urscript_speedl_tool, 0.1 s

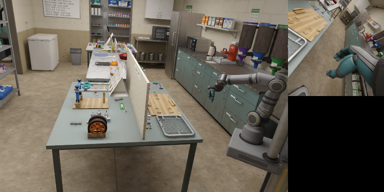R 548 578 1418, -1 100 0, 6 0 100, 44, tips 13 11 104, 17 67 105, 3 67 105. Base. Camera 831, 3 38 92, 100 -8 0

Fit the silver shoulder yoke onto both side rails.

speedl(in_tool([0.022, -0.007, 0.007, -0.01, -0.02, 0.00]), a=5)
rq_move(115)
set_thumb([0.000, 0.000, 0.000])
set_index([0.000, 0.000, 0.000])
set_middle([0.000, 0.000, 0.000])
set_base([0.001, -0.199, 0.21])
